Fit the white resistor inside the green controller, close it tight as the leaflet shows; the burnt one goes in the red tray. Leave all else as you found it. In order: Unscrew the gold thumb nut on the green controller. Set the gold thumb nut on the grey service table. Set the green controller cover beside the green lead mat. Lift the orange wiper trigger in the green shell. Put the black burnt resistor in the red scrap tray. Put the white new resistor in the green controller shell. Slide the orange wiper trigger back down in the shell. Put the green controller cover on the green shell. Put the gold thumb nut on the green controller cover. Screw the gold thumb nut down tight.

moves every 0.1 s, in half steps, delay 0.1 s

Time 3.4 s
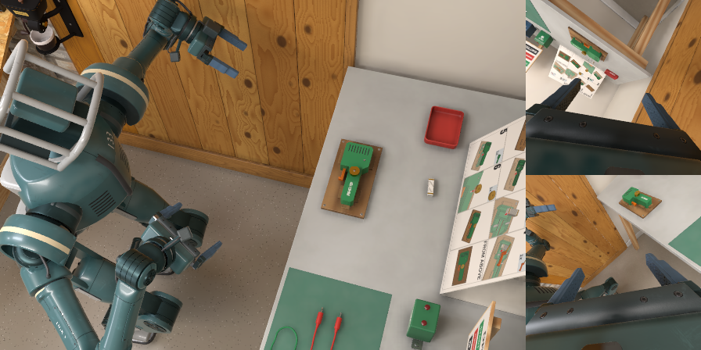C561 R436832399541562567570526433110e383855324 L456838514579554472512530595110e395870568

hold
B502498503
B508494511
B517488521
B525481531
B532476540
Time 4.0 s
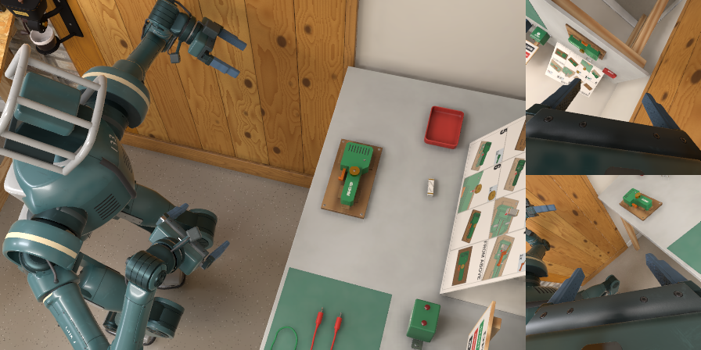C561 R444832397537562569574526438110e395855320 L456838513581554477507530595110e393870564

B537473546
B542470552
B545468556
B546468556
B545469555
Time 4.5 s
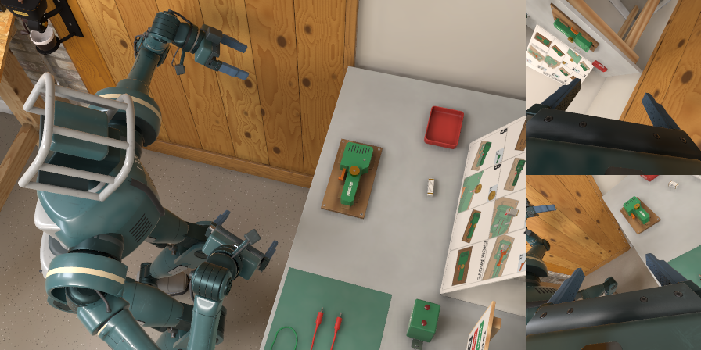C561 R470832396523562575584526453110e438855310 L460838512584554493488530595110e388870549

B542470552
B538473548
B532477541
B526481533
B518486523
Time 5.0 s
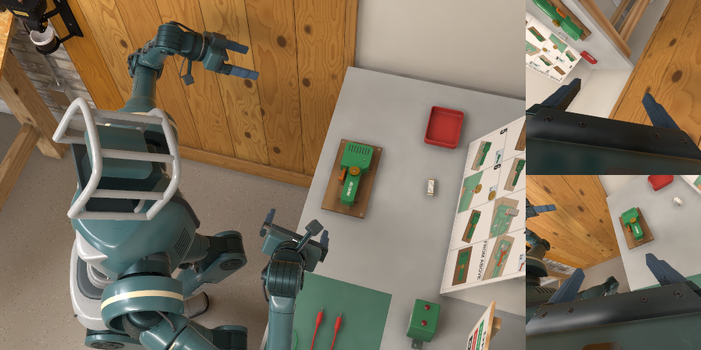C561 R493832399509562578591526468110e475855309 L463838512584554508472530591110e385870536

B510492513
hold
hold
hold
hold
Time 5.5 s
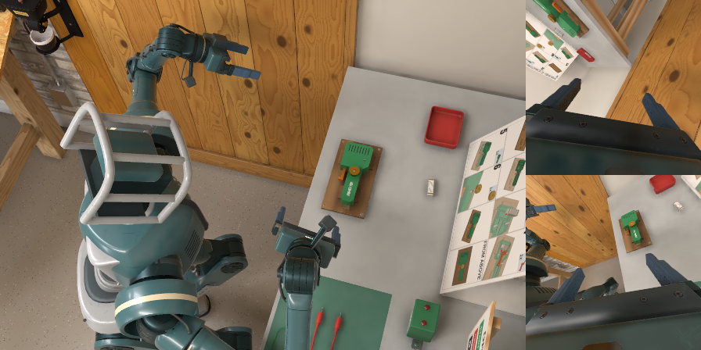C561 R495832400508562578592526470110e480855309 L463838512584554510470530590110e385870535

hold
hold
R505506506499502498500
R512518516496506498500e500494497
R519532525492510496500e502484499
R524544532490512493500e503482500
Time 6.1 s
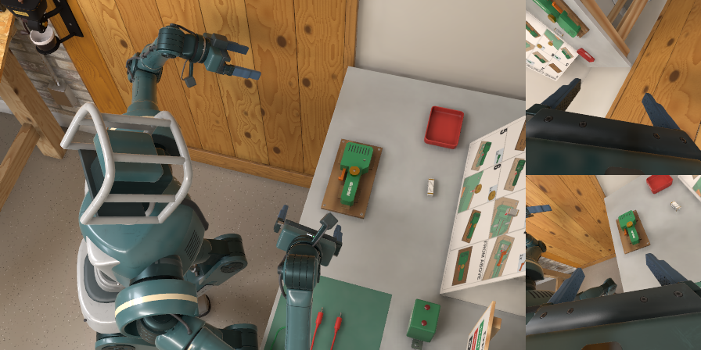C561 R498836403512564576591524466110e480854309 L463838512584554510470530590110e385870535

R528552537490512490500e503482500
R530560533488512487500e501480494
R531564527489512486500e499478496
R527564522489512486500e498480491
R523560517489508486500e500484497
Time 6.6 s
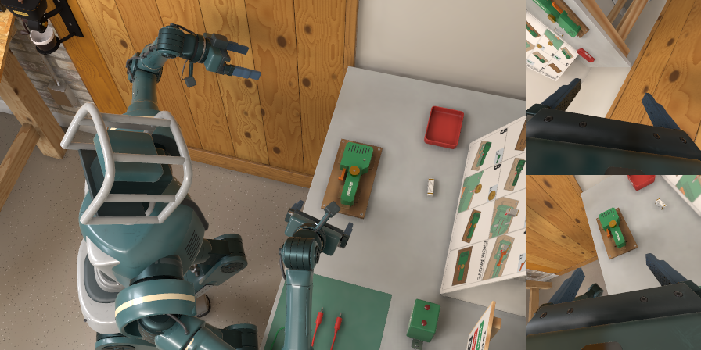C561 R506852411528570566588509454110e480848308 L463838512584554510470530590110e385870535

R517550512492504489500e499486496
R510538507494502492500e498486494
R507524502498502494500e498492497
hold
hold
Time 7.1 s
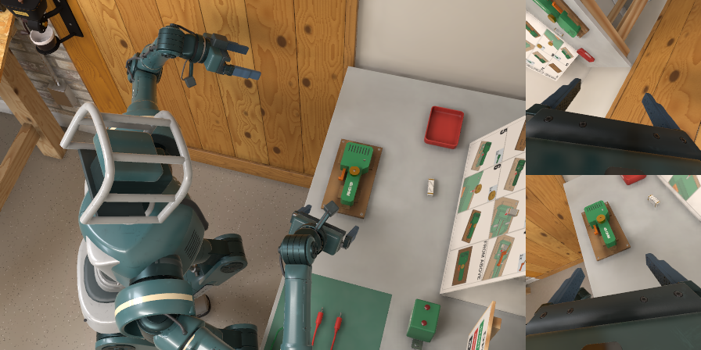C561 R508861413534570562587500452110e480846308 L463838512584554510470530590110e385870535

hold
hold
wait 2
L504496499500500497500
R500500500499500498500 L512492499501502494500
L519488498501504492500
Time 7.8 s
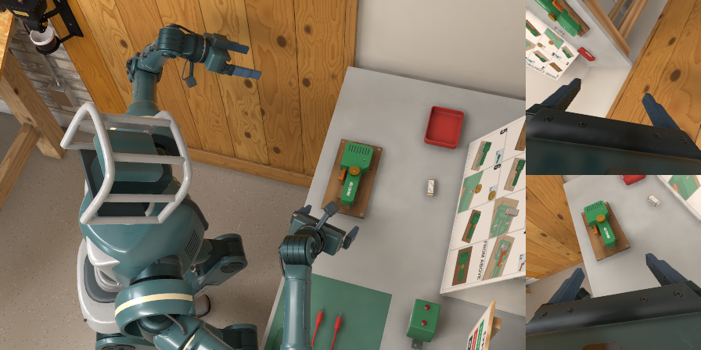C561 R508861412534570562587500451110e480846308 L464837511585552509471531591110e385870535

L524482499502504489500e511500502
L529478498503506488500e515500504
L533474497504506485500e515500504
R500500500 L540468497505506481500e515500504
L545464496507508477500e518500501
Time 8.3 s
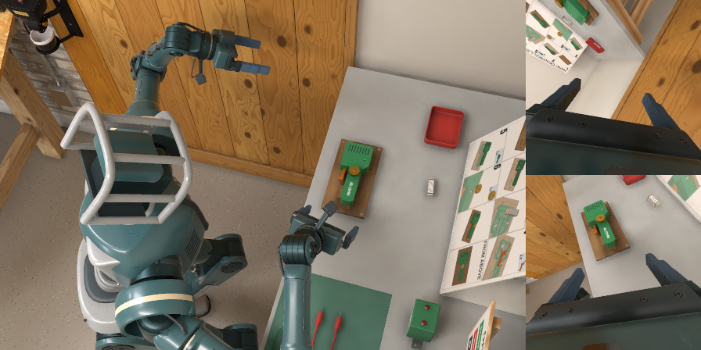C561 R508861413535571562587500451110e480846308 L473831511591541506480531593110e389869535

L546458495509510476500e520500503
L548454494509510473500e520498503
L550450493511508472500e521498504
L550448490514508469500e527498502
L550444487517510467500e527498502
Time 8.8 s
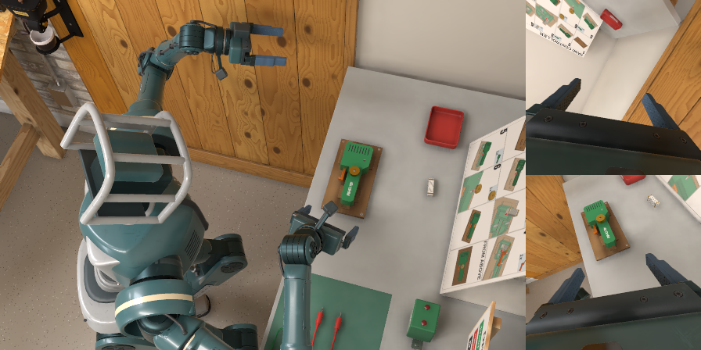C561 R508861413535571562587500451110e480846308 L486818509599516501495524597110e395868536

L551444484519510465500e527496502
L548442481522510463500e522494503
L542442476527510462500e524492502
L537444469528510461500e522492503
L535446463531512461500e525490503
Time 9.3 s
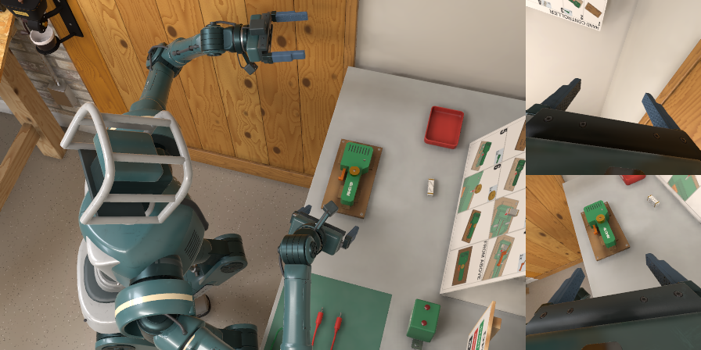C561 R508861413535571562587500451110e480846308 L499802502598483491509501600110e401865538

L530452457535512461500e528488501
L524458449538512461500e524486502
L518466441540512460500e524482502
L513476438543514460500e520482503
L510486437543514460500e521486501
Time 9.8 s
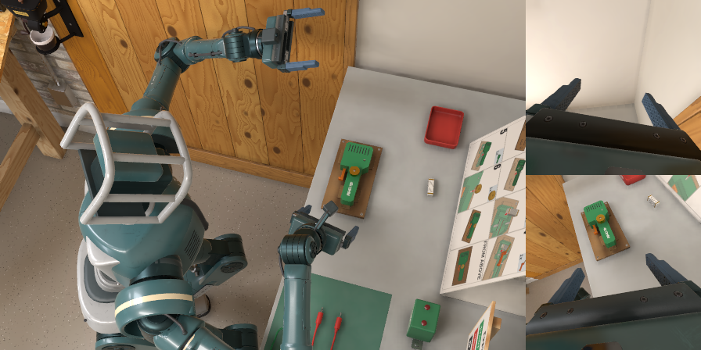C561 R508861413535571562587500451110e480846308 L505791488584456468514461591110e408860538

L509488436542516456500
L510492427541520451500
L513498418541524451500e569506482
L515514401545528453500e582502476
L516536382553532457500e590492469
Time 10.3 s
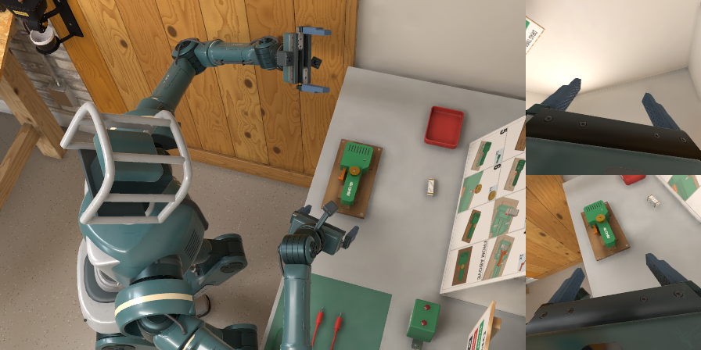C561 R508861413535571562587499451110e480846308 L508790466551445434502425566110e424860534

L513558372559534462500e589482465
L510580367566534468500
L509600373569532472500
L508616388575532476500
L508626411579530482500
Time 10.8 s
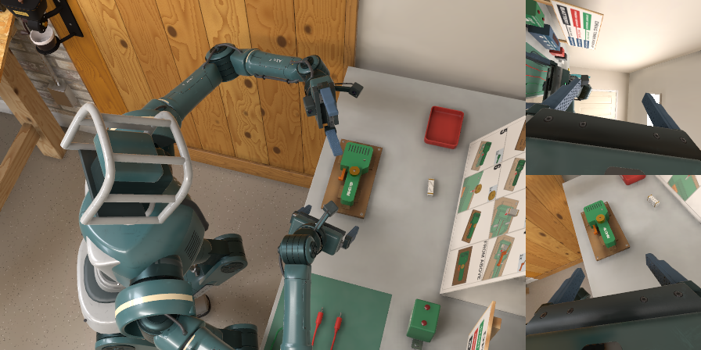C561 R508861413535571562587500451110e480846308 L511813432513488402487401510110e447852523

L509632436584528484500
L512630463583524487500
L516620491583520490500
L519606515582516493500
L522586536578510494500
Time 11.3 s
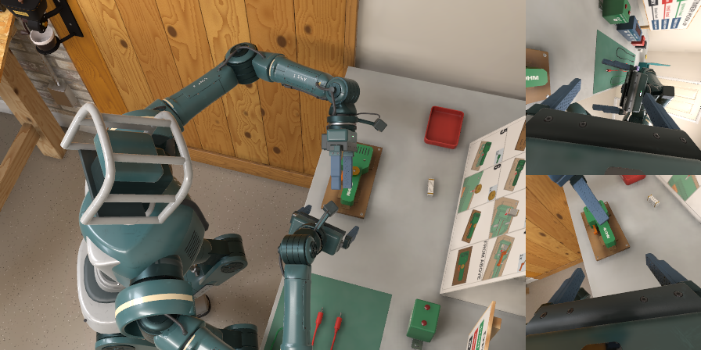C561 R508861413535571562587500451110e480846308 L516847424495561421471423443110e460836510

L524566552572506496500
L524548562569502498500
L521530564563500497500
L520514563556498498500
L516502558549496498500
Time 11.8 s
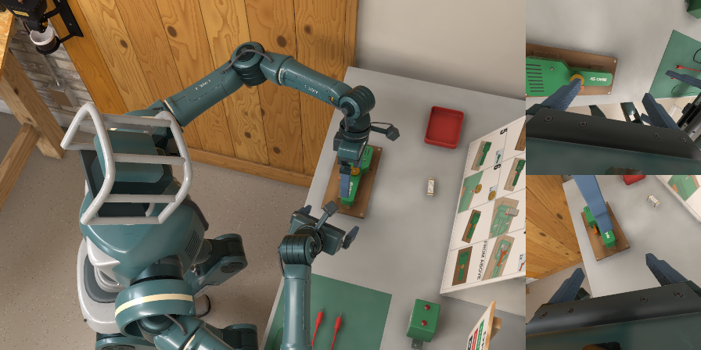C561 R508861413535571562587500451110e480846308 L522859440497596471468472409110e464823499

L513496550540494497500
L510492543532494499500
L507492532524496499500
L504492522517498499500
L501496512
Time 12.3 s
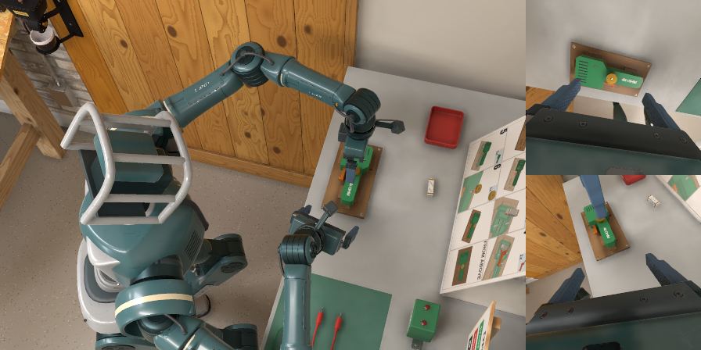C561 R508861413535571562587500451110e480846308 L525857450500600499472499404110e465817494

hold
L500500500502500499500
hold
L500500497500500500500
R500500500500500500460 L500506497498500501460
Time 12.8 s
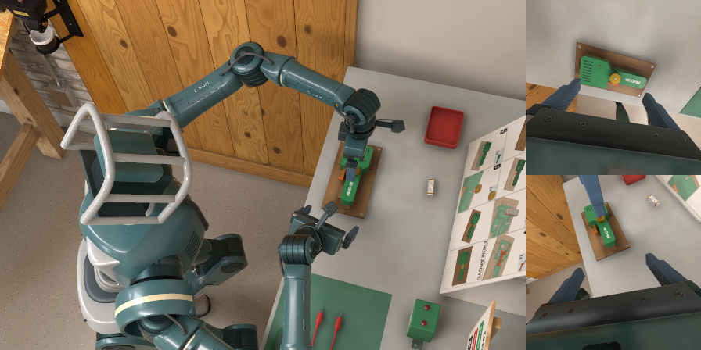C561 R508861413535571562587500451110e480846308 L525857451500600500473500404110e465817494

R500500500500500500460 L499518498500500500460
R500500500500500500460 L499532498500500500460
R500500500500500500460 L500548497500500500460
R500500500500500500460 L500554497500500500460
L500546497500500500460
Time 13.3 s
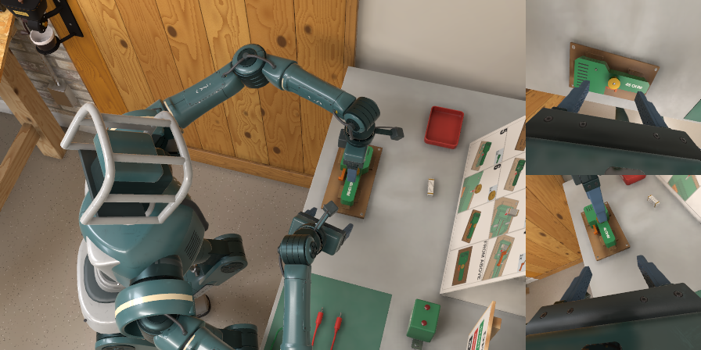C561 R508861413535571562587500451072e480846308 L525867450500600500472500404072e466821495

L499536498498500501466
L499530498
L500522500
hold
hold
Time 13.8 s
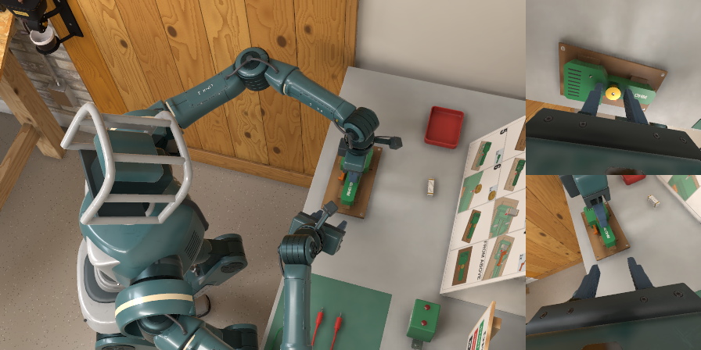C561 R508861413535571562587500451050e480846308 L525874450499600500472499404038e466825496

L500500500500500500462
hold
hold
hold
L500500500500496500500
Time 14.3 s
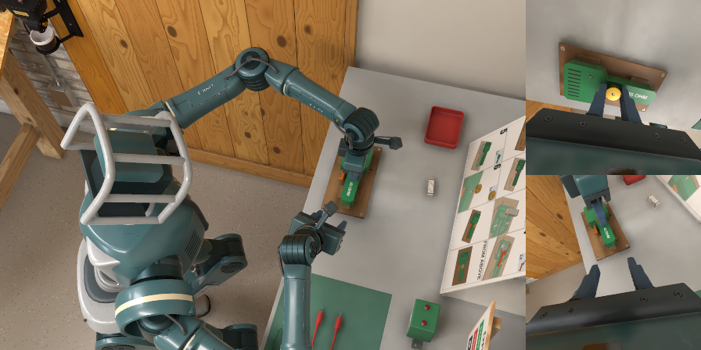C561 R508861413535570562587500451050e480846308 L525873450499600500472499404024e466825496

L500500500502464499500
L500500500502422499500
L500500500503400500500
L500500500503396500500
L500500500504396499500
